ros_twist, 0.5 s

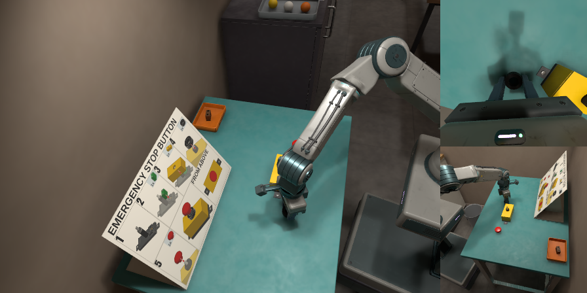R 473 362 17, 2 0 -100, 66 -75 1, 37. Base. Camera 349 817 893, 38 -52 -77, -87 -48 -11

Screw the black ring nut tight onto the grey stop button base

twist: {linear: {x: 0.001, y: 0.001, z: 0.054}, angular: {x: 0.00, y: 0.00, z: 0.00}}
gripper: {position: 0.027}
cmd_vel: {linear: {x: 0.000, y: 0.000}, angular: {z: 0.000}}
